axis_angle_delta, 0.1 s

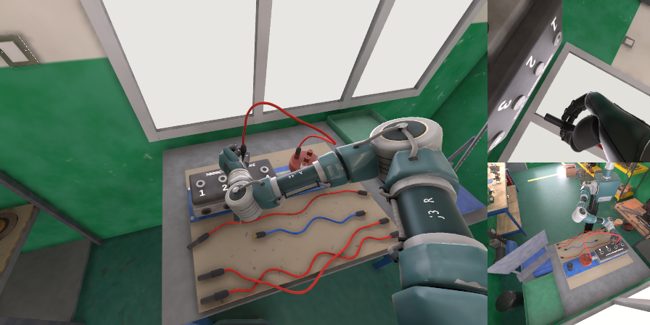R 577 0 237, 86 -46 -22, 47 88 0, 13, tips 15 32 124, 24 59 125, 7 60 125, -10 43 56, -22 42 51. Base. Camera 134 -3 679, 67 0 -74, -1 -100 0

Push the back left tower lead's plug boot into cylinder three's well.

position: 0.0 0.0 -2.2; rotation: -0.44 -0.90 0.00 1.0; gripper: 0.0; thumb: 0.2 2.5 -1.0; index: -0.3 -1.3 -0.5; middle: -0.1 -1.2 -0.6; ring: -0.1 0.0 -0.1; little: 0.0 0.0 0.0
base: 0.0 0.0 0.0
